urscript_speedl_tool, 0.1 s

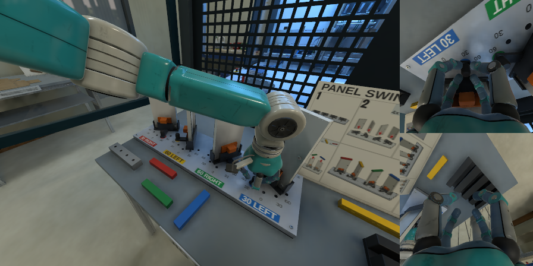R 411 159 17, 0 100 0, -60 0 -80, 36, tips 0 -24 123, 25 0 123, 0 25 123, -25 0 123. L 158 329 228, 9 99 9, -93 5 38, 24, tips 0 19 122, 19 0 122, 0 -19 123, -19 0 122. Base. Head 25 37. Camera 376, 0 60 80, 100 0 0

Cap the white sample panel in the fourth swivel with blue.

speedl(in_tool([0.000, 0.000, 0.000, 0.00, 0.00, 0.00]), a=5) # right
rq_move(181) # right
set_thumb([0.000, 0.000, 0.000]) # right
set_index([0.000, 0.000, 0.000]) # right
set_middle([0.000, 0.000, 0.000]) # right
set_ring([0.000, 0.000, 0.000]) # right
speedl(in_tool([0.008, 0.024, -0.094, 0.03, -0.07, 0.43]), a=5) # left
rq_move(200) # left
set_thumb([0.000, 0.012, 0.007]) # left
set_index([0.000, 0.000, 0.000]) # left
set_middle([0.000, 0.000, 0.000]) # left
set_ring([0.000, 0.000, 0.000]) # left
set_base([0.000, 0.000, 0.00])
set_head([0.00, 0.00])
